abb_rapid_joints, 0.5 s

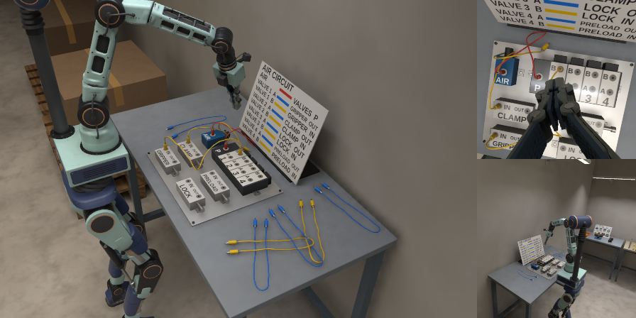R joints 16 13 -11 99 17 59 -58, 508 -160 293, 25 12 -96, 41 -91 0, 0. Torso joints 413. Base. Camera -188 -1447 1161, 38 70 -61, 88 -48 1
MoveAbsJ [15.8,13.2,-11.0,99.3,17.5,58.7,-58.2], vmax, fine, tool0;
g_MoveTo 0.0;
Set_torso [413.1];
Set_base [0.0,0.0,0.0];

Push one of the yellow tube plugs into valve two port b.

MoveAbsJ [0.1,22.1,-5.4,90.2,-1.7,71.1,-49.0], vmax, fine, tool0;
g_MoveTo 21.6;
Set_base [-0.1,-0.1,0.0];
